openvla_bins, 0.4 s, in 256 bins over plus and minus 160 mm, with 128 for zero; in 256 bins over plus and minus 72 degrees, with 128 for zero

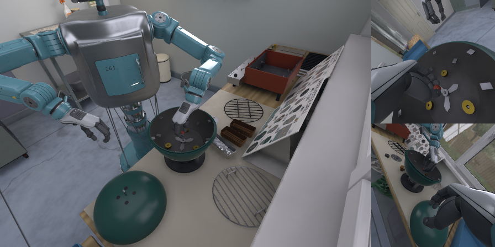R -314 52 683, 15 73 66, 97 3 -25, 33, tips 15 23 124, 23 71 125, 7 71 125. L -13 34 760, 5 72 69, 62 -56 55, 8, tips 15 -34 124, 24 -58 125, 6 -57 125. Base. Camera 1492, -5 -73 -68

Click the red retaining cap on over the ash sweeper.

128 128 128 128 128 128 87 128 128 128 128 128 128 128 128 128 129 140 139 127 128 128 0 128 128 128 128 128 128 128 128 128 128 128 128
